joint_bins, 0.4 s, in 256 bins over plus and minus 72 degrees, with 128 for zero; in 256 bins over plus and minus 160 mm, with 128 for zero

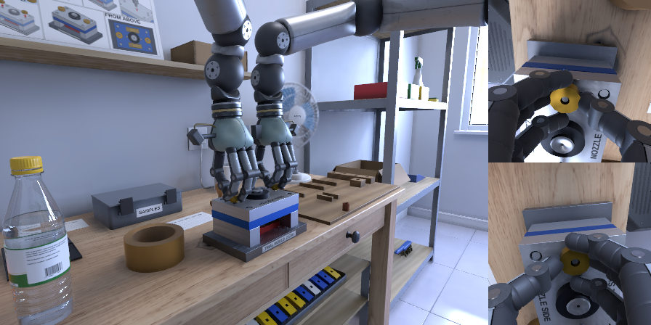R joints 101 8 -112 88 -71 15 -10, 517 -9 874, -6 0 -100, -100 1 6, 22, tips 0 -15 143, 23 5 142, 0 24 147, -23 6 142. L joints 110 21 -126 100 -60 17 -14, 517 120 873, -6 -1 -100, 100 -2 -6, 22, tips 0 16 144, 23 -7 143, 0 -23 147, -23 -7 143. Torso joints 701. Base. Camera 116 492 1017, 69 -70 -15, -71 -70 -2

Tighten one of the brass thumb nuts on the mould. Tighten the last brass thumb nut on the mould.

125 134 132 133 128 121 215 14 128 128 128 128 128 128 128 128 128 128 128 128 130 124 126 129 128 126 45 13 128 129 128 128 127 128 128 127 129 128 128 128 128 128 128 128
